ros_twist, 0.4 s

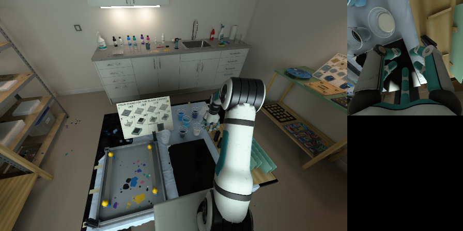R 582 -226 181, 0 0 -100, -96 -27 0, 43, tips 0 -30 146, 28 -9 146, 18 24 146, -17 24 146, -28 -9 147. Base. Camera 23 167 915, 70 -16 -70, -23 -97 0

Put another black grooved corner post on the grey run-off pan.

twist: {linear: {x: -0.040, y: -0.178, z: -0.026}, angular: {x: 0.00, y: 0.00, z: -0.57}}
gripper: {position: 0.044}
thumb: {thumb_x: 0.000, thumb_y: 0.000, thumb_z: 0.000}
index: {index_x: 0.000, index_y: 0.000, index_z: 0.000}
middle: {middle_x: 0.000, middle_y: 0.000, middle_z: 0.000}
ring: {ring_x: 0.000, ring_y: 0.000, ring_z: 0.000}
little: {little_x: 0.000, little_y: 0.000, little_z: 0.000}
cmd_vel: {linear: {x: 0.000, y: 0.000}, angular: {z: 0.000}}
